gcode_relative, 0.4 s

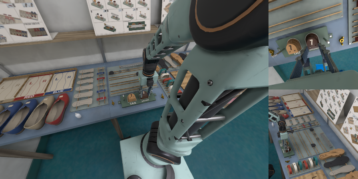R 338 -48 62, 0 0 -100, 0 -100 0, 44. Base. Camera -5 116 552, 62 -16 -77, -25 -97 0

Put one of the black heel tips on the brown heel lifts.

G91 G1 X1.0 Y-0.3 Z2.0 A0.0 B0.0 C0.1 S58.8
